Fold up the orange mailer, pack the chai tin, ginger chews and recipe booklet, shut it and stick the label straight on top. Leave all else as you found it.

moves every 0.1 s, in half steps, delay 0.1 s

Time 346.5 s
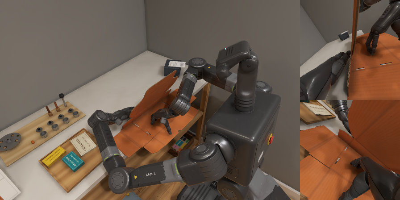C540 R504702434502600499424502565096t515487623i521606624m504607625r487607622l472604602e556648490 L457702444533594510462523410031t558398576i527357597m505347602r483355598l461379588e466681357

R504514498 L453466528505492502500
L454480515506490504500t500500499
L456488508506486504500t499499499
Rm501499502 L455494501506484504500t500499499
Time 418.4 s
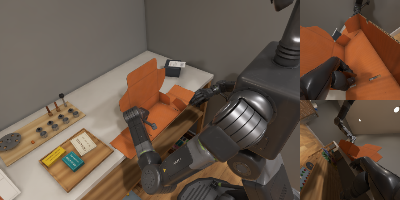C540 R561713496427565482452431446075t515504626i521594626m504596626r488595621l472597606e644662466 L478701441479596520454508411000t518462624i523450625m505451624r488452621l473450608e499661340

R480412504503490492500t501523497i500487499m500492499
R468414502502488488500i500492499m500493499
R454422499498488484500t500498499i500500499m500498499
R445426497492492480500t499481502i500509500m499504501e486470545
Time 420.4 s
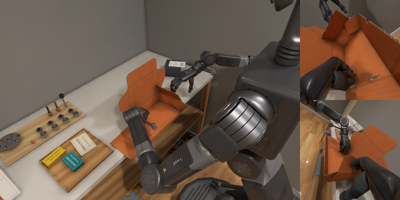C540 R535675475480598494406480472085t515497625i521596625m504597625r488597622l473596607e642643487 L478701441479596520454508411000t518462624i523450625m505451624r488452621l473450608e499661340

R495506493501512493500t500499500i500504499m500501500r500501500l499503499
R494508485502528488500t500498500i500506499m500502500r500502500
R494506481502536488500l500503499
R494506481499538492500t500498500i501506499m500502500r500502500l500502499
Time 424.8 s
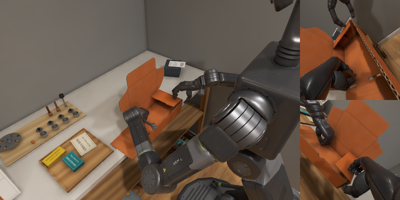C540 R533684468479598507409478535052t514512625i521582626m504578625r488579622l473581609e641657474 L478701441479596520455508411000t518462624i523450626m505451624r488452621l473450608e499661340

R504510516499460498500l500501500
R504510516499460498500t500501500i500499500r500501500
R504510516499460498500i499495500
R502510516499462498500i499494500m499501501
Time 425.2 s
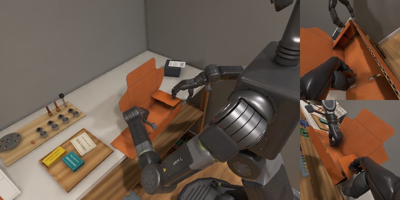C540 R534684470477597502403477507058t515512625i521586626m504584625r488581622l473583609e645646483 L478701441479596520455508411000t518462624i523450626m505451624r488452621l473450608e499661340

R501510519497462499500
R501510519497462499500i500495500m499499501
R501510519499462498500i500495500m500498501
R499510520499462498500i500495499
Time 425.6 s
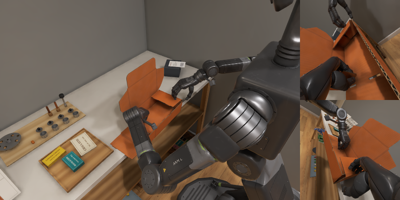C540 R535684473476597495405475480056t515513624i521583626m503584626r488581622l473583609e645636491 L478701441479596520455508411000t518462624i523450626m505451624r488452621l473450608e499661340

R499510520500460500500m500497500
R499510518498462501500i501496499m500497500
R498510512497476499500m501496500
R500510504
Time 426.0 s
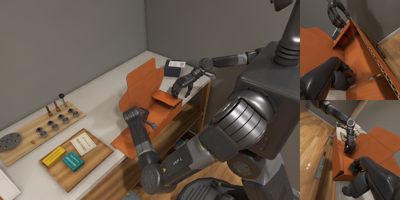C540 R535684476476596488414473457054t515513624i521580625m503583625r488581622l473583609e641635493 L478701441479596520455508411000t518462624i523450626m505451624r488452621l473450608e499661340

hold
Ri500499501m501497500
Ri500500501m501496500
R498516501
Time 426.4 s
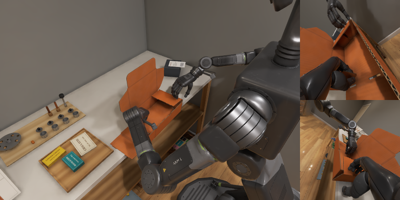C540 R535684476476596487415473456053t515513624i521579625m504582626r488581622l473583609e641635493 L478701441479596520455508411000t518462624i523450626m505451624r488452621l473450608e499661340

R499522503
R501526502i500500501
R501530502i499501500
Rm500495500
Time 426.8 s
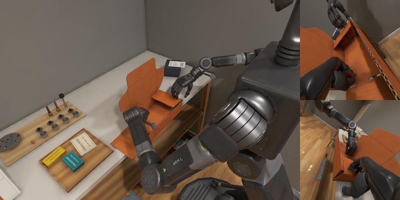C540 R535685476475596487415472456053t515513624i521579626m505582625r488581622l473583609e641635492 L478701441479596520455508411000t518462624i523449626m505451624r488452621l473450608e499661340

R501526502501498493500m499495500
Ri499501500
Rm500495501
Ri500502501 L502536495
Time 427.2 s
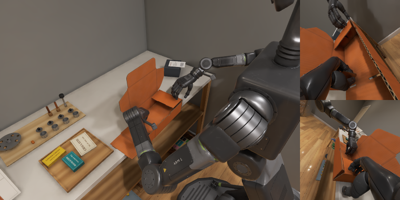C540 R535685475474596487416471455054t515513624i521580625m504582624r488581622l473583609e641636492 L478701441479596520455508411000t518462624i523449626m505451624r488452621l473450608e499661340

R500528504m500494501 L502528495
R502532504 L501520497t501478491i497512495m500504498
R502534504m500495502 L501518497t500492497i499504498m500501499r500501500
Lt500501500i501500500m500499500r500499500
R504536505m500495503 Lt501502500i501499500r500499500l500498500
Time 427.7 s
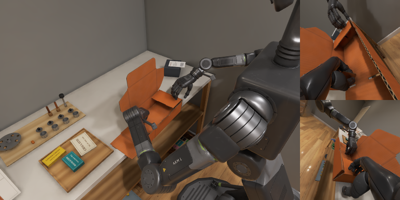C540 R534685475473595487416470455053t515513624i521581626m504581624r488581622l473583609e641636492 L478701441479596519454507411000t517463624i522448626m505450624r488452621l473450608e499661340

Lt500502500i501498500m500498500r500498500l500497500
Ri500500499m499495503 Li501497500r500497500l500497500
R503536503 Lt500502500i501496500m500497500r500497500l500497500
R503538503m499495504 Lt499505500i500490500m500494500r500492500l499492501
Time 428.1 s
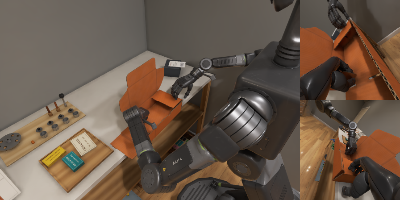C540 R534685475472595487416470455053t515513624i521581625m504581624r488581622l473583609e642636492 L478701441479596519454507411001t517464624i522448625m505448624r488449621l473447608e499661340

Lm500494501r500492501
Lt498507502i500490501m499495501l499494500
Rm499496504 Lt499510502i499488501m499495500r499495501l500495500
L498514501t499512502i499489501m499496500l500496500
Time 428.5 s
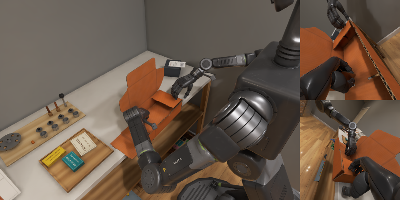C540 R534685475472595487416469455053t515513624i521581625m504580624r488581622l473583609e642636492 L478702441479596518454507411009t515464623i521439624m504441625r488440622l472438609e499661340

Lt500515502i499489501m500495500r500495500l500495500
Rm499497504 Lt500516502r500496500
Lt501519502i500493501m500496500r500495500l500495500
Lt501519502
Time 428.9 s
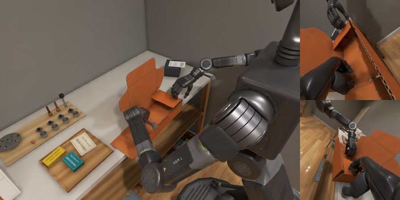C540 R534685475472595487416469455053t515513624i521581625m504581625r488581622l473583609e642636492 L479702441479596518454507411023t514470623i520429625m504435625r488435622l472433609e499661341

Rm498497504 Lt502521502i500496500m500495500r500495500l500495500
Lt503520502i500501500
L494510496i500504500
L501488491t504516501i501505500
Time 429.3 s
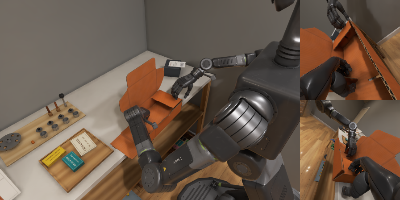C540 R534685475472595487416469455053t515513624i521581625m504581625r488581622l473583609e642636492 L479701441479596518454506411038t513482624i520427625m504431625r488430622l473428609e499661341

Rm499497504 L505460487t505511501
L514430486t501496500
L517418482501498497500t499494500l500499500
L512426471498488494500t498488499
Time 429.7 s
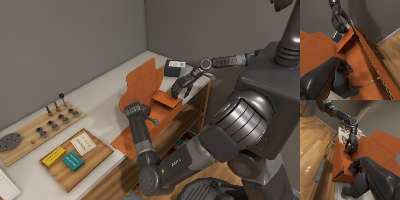C540 R534685475472595487416469455053t515513624i521581625m504580625r488581622l473583609e642636492 L482689437479596518454507411042t516488625i521430625m504430625r488430622l473428609e496659337

R504540505m499499504 L502446462494478492500i500499500m500499500r500499500l500499500
Rm498500504 L491474458491472489500t499493500l500499500
L483496459488468487500t500497500i500498500m500498500r500498500l500498500
L479506459488466487500
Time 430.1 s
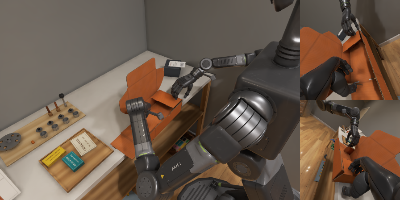C540 R534685475472595487416469455053t515513624i521581625m504580625r488581622l473583609e642636492 L481682428483598509473504404034t515479624i521429625m504429625r488429622l473426609e496658331

L479506459490464487500t500501500i500498500m500498500r500498500l500498500
Rm499501504 L479506459491464489500t500501500
L479506459489466489500t500502500i500498500m500498500r500498500l500498500
L479506459488466487500
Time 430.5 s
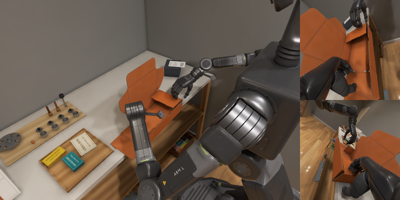C540 R534685475472595487416469455053t515513624i521581625m504580625r488581622l473583609e642636492 L478683419491600499498499400037t515479624i522427625m504427625r487426622l473424609e497658325

L479506459490466487500t500502500i499498500m500498500r500498500l500498500
Rm498501504 L480508461491466489500
L482510462492464490500e517508482
Rm498502504 L487514469492464490500t500501500i500499500m500499500
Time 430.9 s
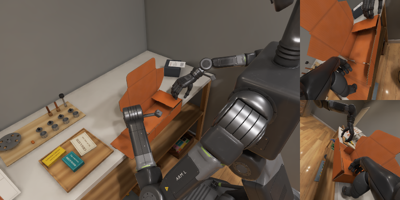C540 R534685475472595487416469455053t515513624i521581625m504580625r488581622l473583609e642636492 L475684409500600492523492403041t515481624i521425625m504425625r487425622l473422609e499659320

L491518473492464492500t500501500m500499500r500499500l500499500
L495520478491462495500
Rm499502504 L497520482494464496500t500501500i500499500m500499500r500499500
L499522483495464498500
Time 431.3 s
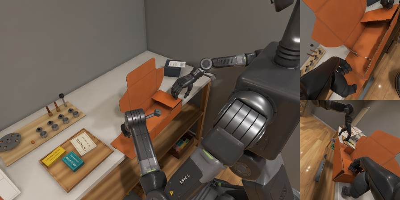C540 R534685475472595487416469455053t515513624i521581625m504581625r488581622l473583609e642636492 L475688404508599489548486413043t515482624i521424625m504424625r487424622l473422609e504661318

L499524483495464498500t500501500i500499500m500499500r500499500l500499500
L499524483495462498500
L498522486495464498500
L499514492495478498500
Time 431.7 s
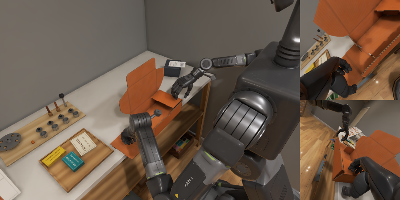C540 R534685475472595487416469455054t515513624i521581625m504581625r488581622l473583609e642636492 L475692400512599488569483429044t515483624i521424625m504423625r487423622l473421609e509664318

Rm498502504
hold
hold
L533494480499500498500
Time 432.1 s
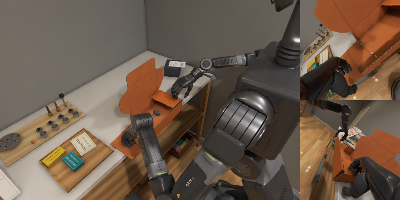C540 R534685475472595487416469455054t515513624i521581625m504581625r488581622l473583609e642636492 L475693399513598487571482432044t515483624i521424625m504423625r487423622l473421609e509665318

L569488463497498497500
L583486475
L574490502497496499500t500502500i500499500m500499500r500499500l500499500
L552494531500490500500
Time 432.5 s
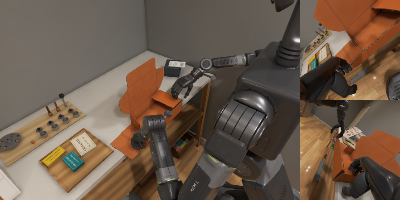C540 R534685475472595487416469455054t515513624i521581625m504581625r488581622l473583609e642636492 L489691394514598487572481433044t515483624i521424625m504423625r487423622l473421609e514666313

L531496548501482502500t500502500i501497500m500498500r500498500l499498500
Rm499503505 L506496547502472506500
L492498538502466506500t500501500m501498500r500498500l500498500
L480500541502464506500
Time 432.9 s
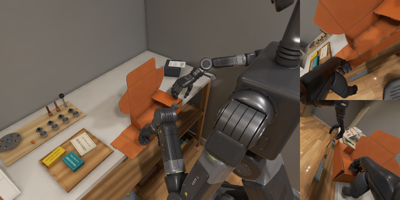C540 R534685475472595487416469455054t515513624i521581625m504581625r488581622l473583609e642636492 L495690402513599490582484445048t514485624i521422625m504421625r487421622l472419609e519670322

L476500551502464506500t501502500i501497500m500499500r500498500l500499500
L485500563503466507500
L494502563505470511500i501497500
Rm498502504 L499502544503480507500
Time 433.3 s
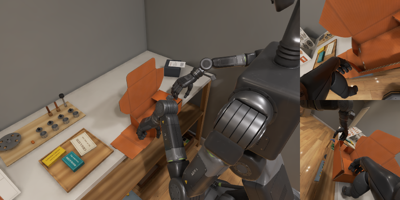C540 R534685475472595487416469455054t515513624i521581625m504581626r488581622l473583609e642636492 L492690413510599496594489468051t515486624i521420625m504420625r487419622l472418609e522673336

L499502518i500498500
hold
hold
L496500500500500500500
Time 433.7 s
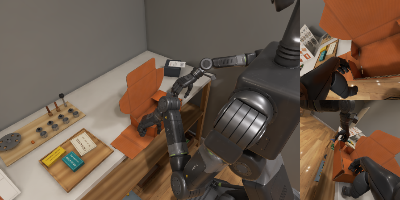C540 R534685475472595487416469455054t515513624i521581625m504581626r488581622l473583609e642636492 L492690416508600497596492473052t515487624i521419625m504420625r487419622l472418609e523674342

hold
Rm498502503 L501502513502498504500t500498500i500501500r500501500l500501500
L510504528503496507500t500493500i500504500m500502500
L514502535504498509500t500485498i500508499m500504499r500504500l500503500
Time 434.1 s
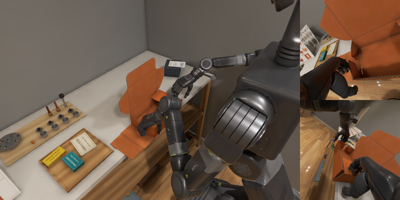C540 R534685475472595487416469455054t515513624i521581625m504582625r488581622l473583609e642636492 L493690419505600498597495475049t515484624i521419625m504421625r487420622l473418609e525674343

R502538504 L512502530503504507500t501476495i500513498m500507499
L506502519502510504500t501479495i500513498m500508499r500505500l500504500
L503500514502514504500t503484496i500511499m500506499r500507500l500507500
Rm499499504 L503500514501516502500t504489497i500509499m500504499
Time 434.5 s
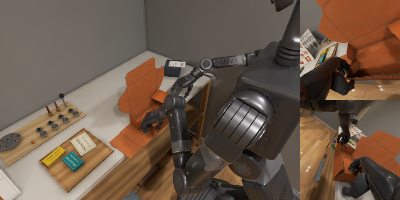C540 R534685476472595487416469455055t515513624i521581625m503583625r488581622l473583609e642636492 L495690423500600500595500470020t513465621i521431624m504429624r487426622l473424609e525674344

L505500513500518500500t504492499i500508499m500504500
L505500513500518500500t504490497i500510498m500505500r500505500l500505500
Rm500498504 L506500510502518499500t504493498i500506498l500505500
L508500510502518499500t504489496i500508498m500505499r500506500l500506500
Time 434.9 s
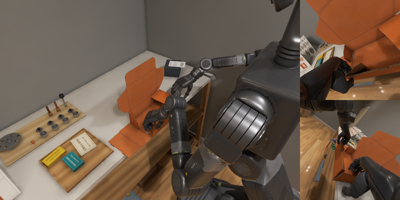C540 R534685476472595487416469455055t515513624i521581625m503583625r488581622l473583609e642636492 L497690425500600500591500458009t514461620i521438623m504435624r487432622l473430609e524674343

L508500508500518500500t504492498i500505499m500503500
Rm500497504 L508500508500518500500t504487495i499508498m500505499r500504500l500504500
L507500506500516500500t504488495i499507498e487496488
Rm500497504 L509500505501516497500t504486494i500511497m500506499r500504500l500504500
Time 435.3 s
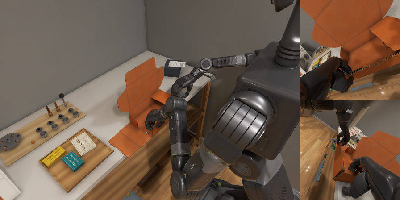C540 R534685476472595487416469455054t515513624i521581625m504582625r488581622l473583609e642636492 L499690425499600500585501448003t514457620i520439623m504438623r487437622l473435609e522673340

Rm500497504 L511500506501516497500i500512497
L512502508501512497500t504485494i500513496m500506498r500503500l500503500
L510502509499508498500r500503500l500503500
L505502507t503492497i500506498m500502499r500501500l500501500
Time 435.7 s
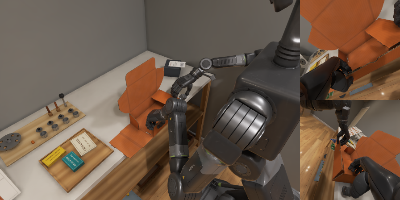C540 R534685476472595488416469455054t515513624i521581625m504581626r488581622l473583609e642636492 L500690425499600500581500442002t514457621i520440624m504440623r487441622l473439609e520673339

L502502504t500500499i501500500m500499500r500499500l500498500
L494502496r500498500
L484502487t500501500i500499500m500499500r500497500l500497500
Rm499497503 L472502475500500500500t501499500i500501500r500499500l500499500
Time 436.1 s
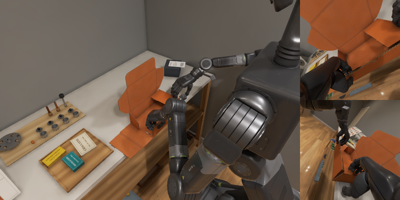C540 R534685476472595487416469455054t515513624i521581625m504583626r488581622l473583609e642636492 L499690424500600500580500440005t514459620i521438624m504439624r487439622l473437609e520673337

Rm499496502 L464500465t501500500i499500499m500499500r500498500l500499500
L463498463t500505500i500496499m500494500r500494500l500494500
Rm500495502 L465496467t500513502i500491500m500493501r500491500l500491500
L473496477t500515503i500492501m500494501
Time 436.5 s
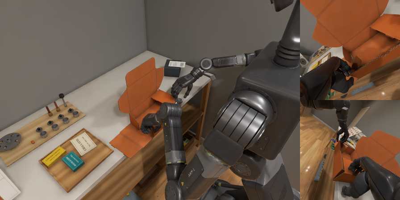C540 R534685476472595487416469455054t515513624i521581625m504582625r488581622l473583609e642636492 L492690417500600500580500441016t514465621i521434624m503434624r487433622l473431609e517671329

Li500497501
Rm499495503 Lm501498501r500499499
hold
Lt500501501
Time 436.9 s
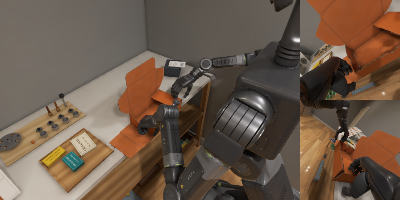C540 R534685476472595487416469455054t515513624i521581625m504582625r488581622l473583609e642636492 L491689415500600500580500441030t515475624i520430625m504431625r487430621l473428609e517670328

Rm500495502
hold
Rm500494502 L490498496499508498500t501503500i501497501m500497500r500498500l500498500
L479492485497522497500
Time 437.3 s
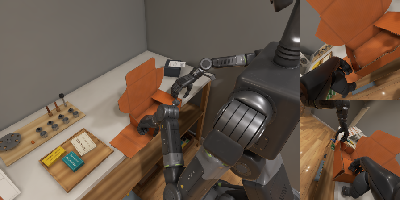C540 R534685476472595487416469455054t515513624i521581625m504582625r488581622l473583609e642636492 L491689415500600500579500439032t515477625i521430625m504430625r487429621l473427609e516670327

L470486475497534497500t500504500i500496500m500496500r500496500l500496500
Rm500494503 L467482472496536495500
L468482474496536495500t500504500i500496500m500496500r500496500l500496500
Rm500494503 L469484476497538497500e453456454
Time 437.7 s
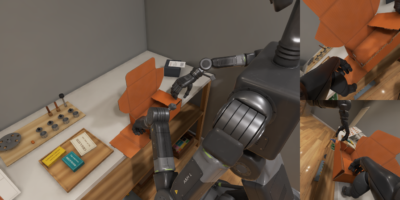C540 R534685476472595487416469455054t515513624i521581625m504582625r488581622l473583609e642636492 L485686409502600496562496421040t515481625i521425625m504425625r487425621l473423609e507664319

L473488477499538498500t500504500i500496500m500496500r500496500l500496500
L479488474501536497500t500503500
L486492476506536498500t500504500i500496500m500496500r500496500l500496500
L491494478508536499500
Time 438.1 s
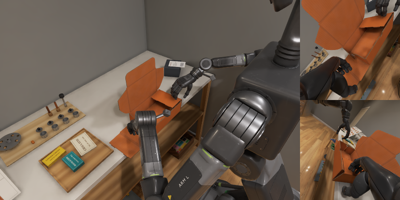C540 R534685476472595487416469455054t515513624i521581625m504582625r488581622l473583609e642636492 L481683403502600497538496408049t515485625i521421625m504421625r487420621l473419609e500655309

Rm500494503 L493496479509536501500t500504500i500496500m500496500r500496500l500496500
L496496480509534501500t500504500
L498498479512534502500t500505500i500496500m500496500r500496500l500496500
L498500479513534501500
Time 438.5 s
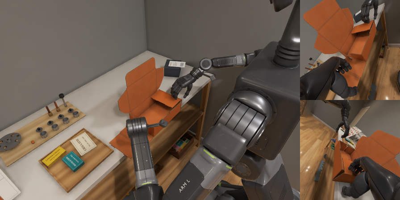C540 R534685476472595487416469455054t515513624i521581625m504582625r488581622l473583609e642636492 L481682399501600504513504401058t515490625i521417625m504417625r487416621l473414609e499647299

L498502479513534501500t500504500i500496500m500496500r500496500l500496500
L499506481516534502500
L499518481519532503500t500504500i500496500m500496500r500496500l500497499
L501532480521528504500
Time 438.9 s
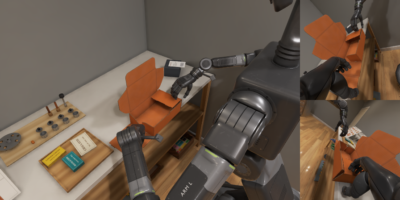C540 R534685476472595487416469455054t515513624i521581625m504581625r488581622l473583609e642636492 L481684394501599515489515402066t515494625i521412625m504412625r487412621l473410609e499641291

L501548480528522504500t500503500i500497500m500497500r500497500l500498499
L499564483532516504500
Rm500493504 L499572483533512506500t500503500i500498500m500498500r500497500
L499576483533512506500
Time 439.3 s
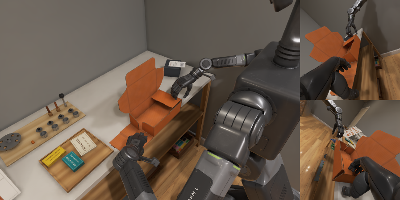C540 R534685476472595487416469455054t515513624i521581625m504581625r488581622l473583609e642636492 L481695391501593536476535410072t515497625i521409625m504409625r487409621l473408608e509645287

L499578483534512508500t500503500i500497500m500497500r500498500l500499500
L500578485535512507500i500498500m500498500
Rm500494502 L500576485534512508500t500502500i500497500m500497500r500498500l500497499
Rm500495502 L498576486534512508500
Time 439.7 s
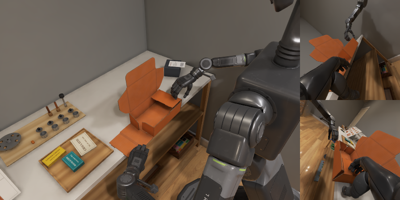C540 R534685476472595487416469455053t515513624i521581625m504581626r488581622l473583609e642636492 L481709388501583556468553422078t515500625i521407626m504407625r487407621l473406608e520656292

L497576488533512506500t500503500i500497500m500497500r500497500l499497499
L497578488533512506500
Rm500495502 L492570497524510505500t501504500i500497500m500496500r500496500l500497499
L487562505512506504500
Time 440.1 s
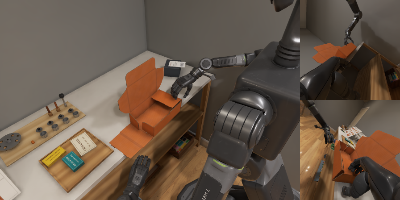C540 R534685476472595487416469455053t515513624i521581625m504581626r488581622l473583609e642636492 L481726385503565576459570441085t515504625i521403626m504403625r487403621l472403606e522668310

L479542517504502500500m500498500l500498499
Rm499495502 L471518523
L466502527
L466492523
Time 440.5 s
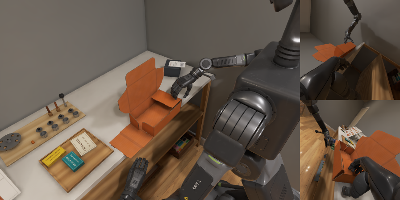C540 R534685476472595487416469455054t515513624i521581625m504581625r488581622l473583609e642636492 L476731389504563577458571444089t515505625i521402626m504401625r487401621l473402606e514668322

Rm500495502 L472478511t500497500i500501500m500501500
L478458498498502501500t500492501i500504501m500502500
L486458493t499500500i499500500m500501500
L492476497i500499500
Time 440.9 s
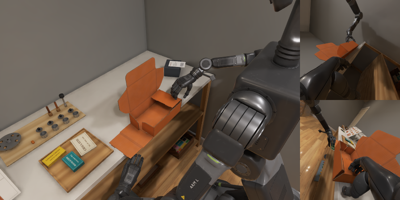C540 R534685476472595487416469455054t515513624i521581625m504581625r488581622l473583609e642636492 L471724390504564577457570443082t515501625i521404626m504403625r487401621l472402606e513667319

Lt500504499m500499500
hold
L499500503r501500500
hold
hold
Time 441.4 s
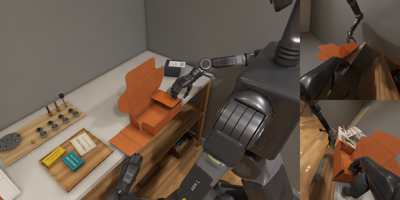C540 R534685476472595487416469455054t515513624i521581625m504581625r488581622l473583609e642636492 L471723390504564577457571443087t515505624i521402626m504402625r488401621l472402606e514667318

Rm500495503
Lr499500500
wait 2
L490466498498502501500t500497501r500501500l499500500e502490467
L484432493496504502500t500491501i500503500m500502500r500503500l500502501e501482445
L486414497494506502500t500481501i500508501m500505500e499478444
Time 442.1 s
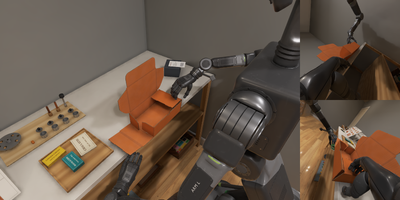C540 R534685476472595487416469455054t515513624i521581625m504581625r488581622l473583609e642636492 L470716389505565576456569443083t515501625i521403626m504402625r488403622l472403606e514665312

L492414506494508502500t500480500i499509501m500506500r500503500l500501501e494476455
L492414518492510501500t501477499i499512501m500508500e484474466
Rm500495504 L492418527489512500500t500512499i500497499m500501500e472472479
L493422540485510495500m500498500
